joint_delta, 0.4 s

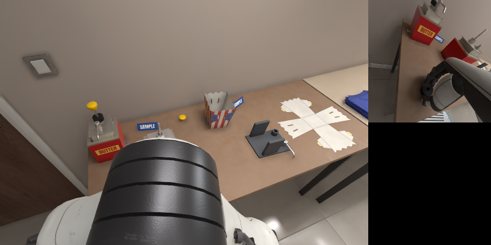R joints -86 22 125 -64 63 122, 228 402 822, 1 0 -100, 95 -31 1, 39, tips 21 32 177, 34 92 179, 9 93 177, -14 57 94, -30 56 84. Torso joints 499. Base. Head -4 47. Camera 19 152 1565, 68 -5 -73, -7 -100 0

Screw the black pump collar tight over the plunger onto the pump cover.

R501499501503499494482t502517496i499492497m499492498r500500496l500500496 B500500500
